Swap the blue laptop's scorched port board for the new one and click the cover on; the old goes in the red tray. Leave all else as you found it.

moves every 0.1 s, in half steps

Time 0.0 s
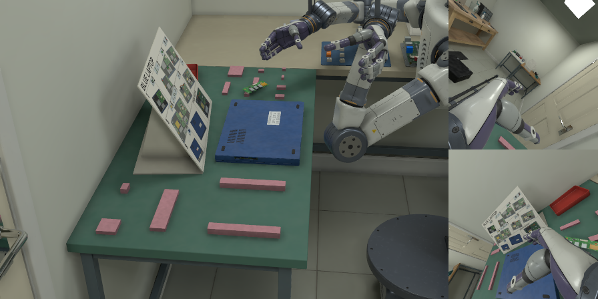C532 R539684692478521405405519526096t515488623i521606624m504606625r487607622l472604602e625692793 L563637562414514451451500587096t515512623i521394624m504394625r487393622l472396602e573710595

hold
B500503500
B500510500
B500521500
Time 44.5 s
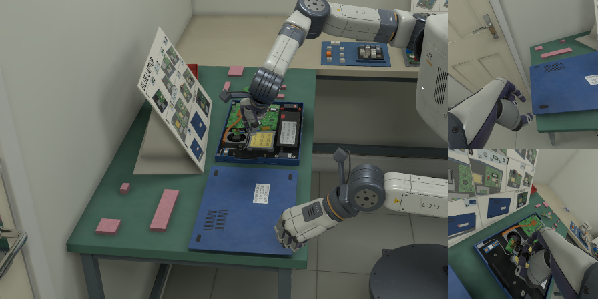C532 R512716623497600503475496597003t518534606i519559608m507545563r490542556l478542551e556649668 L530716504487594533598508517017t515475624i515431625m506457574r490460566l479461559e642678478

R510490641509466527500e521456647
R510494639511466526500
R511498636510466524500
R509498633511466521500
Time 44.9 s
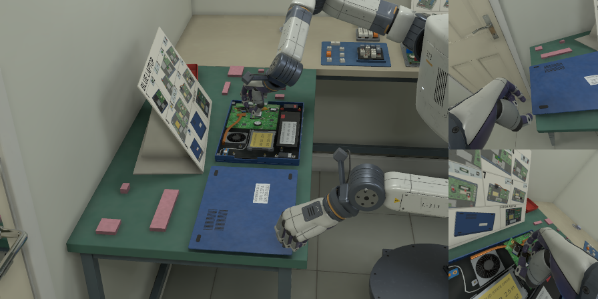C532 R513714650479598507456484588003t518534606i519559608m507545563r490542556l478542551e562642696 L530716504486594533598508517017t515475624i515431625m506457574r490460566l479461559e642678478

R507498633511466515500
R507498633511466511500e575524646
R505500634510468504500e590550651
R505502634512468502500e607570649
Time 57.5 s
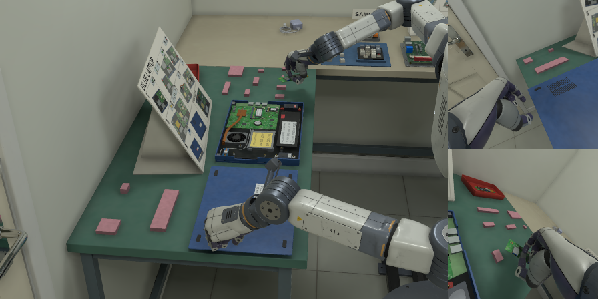C532 R549719707483597519456476586004t518532607i518559608m507544569r490541562l478540556e643664715 L494716505497594535599508485017t515475624i515431625m506457574r490460566l479461559e592678445

R460488402481510506500
R452488390479512507500e402470478
R451486382477512507500e402468473
R451486380477514507500e399470466
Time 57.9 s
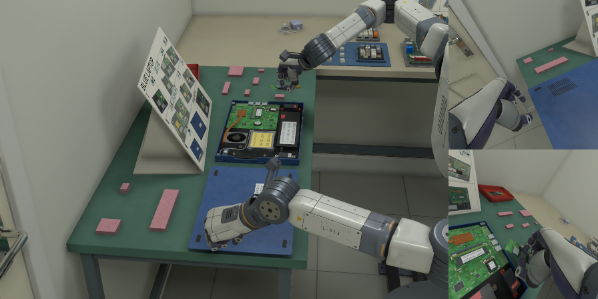C532 R540717686479598506464486592004t518532607i518559608m507544569r490541562l478540556e626659712 L494716505497594535599508485017t515475624i515431625m506457574r490460566l479461559e592678445

R451488380478516505500e392478454
R451494380481518501500e388482444
R449498381488520496500e380486428
R448504379493522494500e374490409
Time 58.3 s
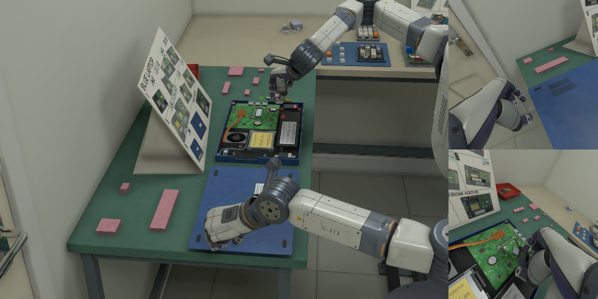C532 R532716665479598499474496596004t518532607i518559608m507544569r490541562l478540556e604656701 L494716505497594535599508485017t515475624i515431625m506457574r490460566l479461559e592678445

R448508379497526488500e373496392
R449512376500528485500e379494375
R449512376503530481500e391478357
R447514377504530483500e405484347
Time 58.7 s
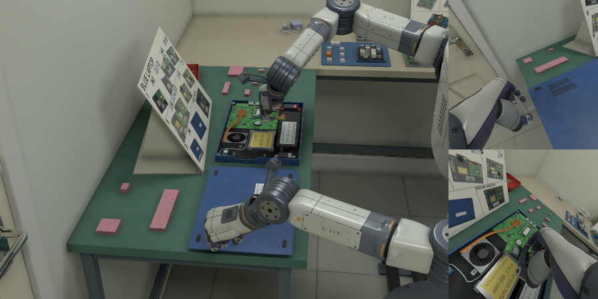C532 R521718639490599502494497600004t518532606i518559608m507544569r490541562l478540556e581654678 L494716505497594535599508485017t515475624i515431625m506457574r490460566l479461559e592678445

R447512381505530485500e419506345
R452516388503528486500e438526355
R460518404501524487500
R468520422502518488500
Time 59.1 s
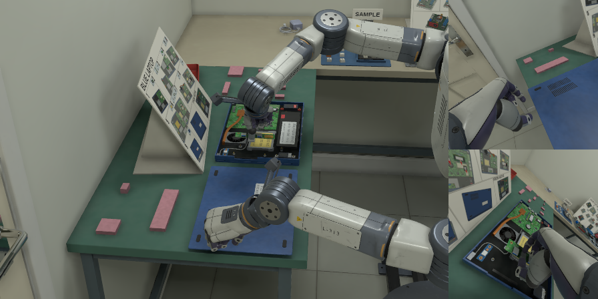C532 R513721618500600505512495599004t518532606i518559608m507544569r490541562l478540556e568657650 L494716505497594535599508485017t515475624i515431625m506457574r490460566l479461559e592678445

R475524445503512490500
R483526464502508495500
R488530477501506497500e496542463
R492530486501504497500e496546474
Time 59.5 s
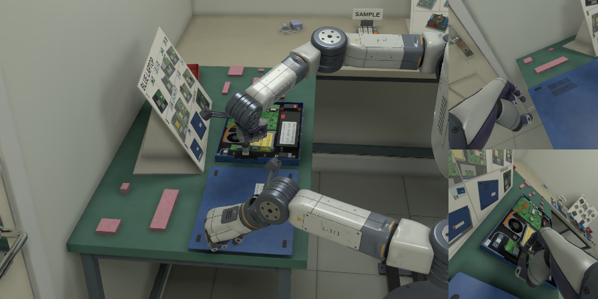C532 R510726611505600506517493598004t518532606i518559608m507544569r490541562l478540556e565664636 L494716505497594535599508485017t515475624i515431625m506457574r490460566l479461559e592678445

R496522491e499536487
R498510496e500514494
hold
hold
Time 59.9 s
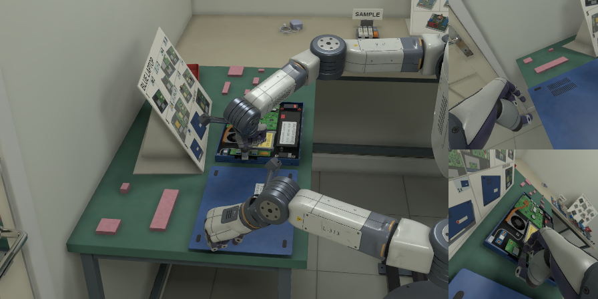C532 R510728610505600507518492598004t518532606i518559608m507544569r490541562l478540556e565668634 L494716505497594535599508485017t515475624i515431625m506457574r490460566l479461559e592678445

hold
R499502503499500498500
R498502505500502496500
R500504504
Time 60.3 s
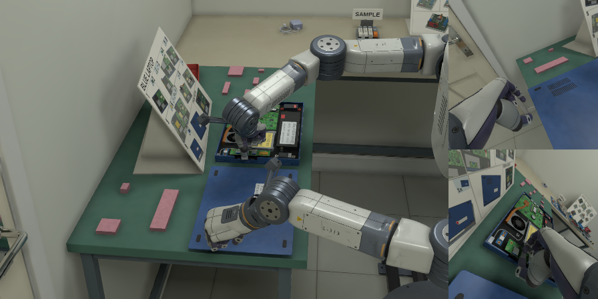C532 R509729611507600507518492598004t518532606i518559608m507544569r490541562l478540556e565668633 L494716505497594535599508485017t515475624i515431625m506457574r490460566l479461559e592678445

R500506500
R500508500
R498508501
R498508501
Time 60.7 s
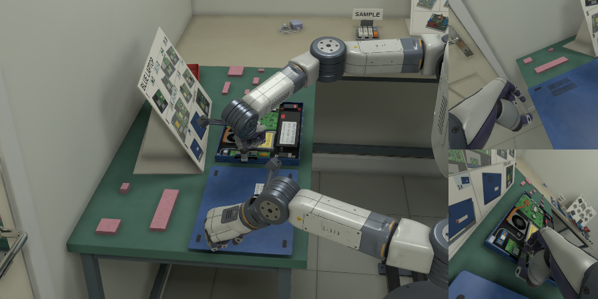C532 R509730611507599507518492598004t518532606i518559608m507544569r490541562l478540556e565669633 L494716505497594535599508485017t515475624i515431625m506457574r490460566l479461559e592678445

R500508500
R500508500
R500508500
R500506500
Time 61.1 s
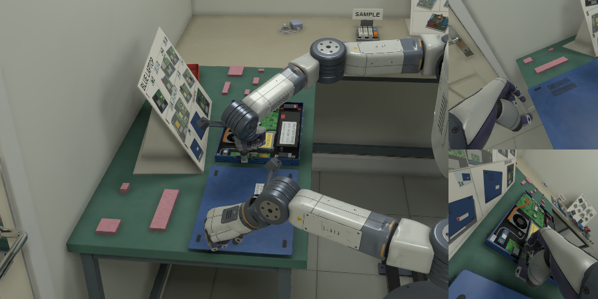C532 R509731611507600507518492598004t517533606i518559608m507544569r490541562l478540556e565670632 L494716505497594535599508485017t515475624i515431625m506457574r490460566l479461559e592678445

hold
hold
R501502502t500500501i500498499
Rt500500501i500499500
Rt500498500i500502500
